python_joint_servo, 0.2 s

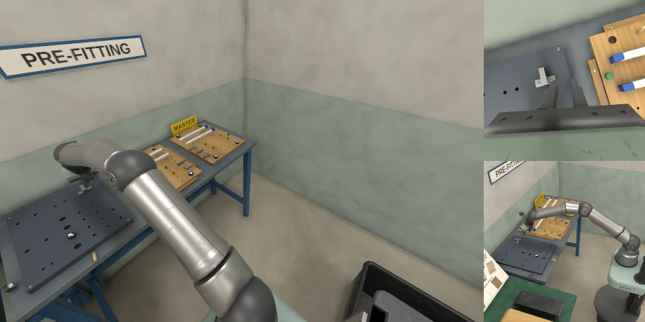R joints 1 54 16 55 -27 43 -150, 832 56 59, 51 -6 -86, -17 -98 -4, 23. Torso joints 407. Base. Camera -14 84 609, 49 -60 -63, -78 -63 0
arm.servo_j([0.025, 0.951, 0.274, 0.966, -0.475, 0.749, -2.610])
arm.gripper.move(0.023)
torso.move(0.407)
base.move(0.000, 0.000, 0.000)

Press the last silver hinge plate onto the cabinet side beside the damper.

arm.servo_j([0.001, 0.987, 0.305, 0.940, -0.513, 0.686, -2.703])
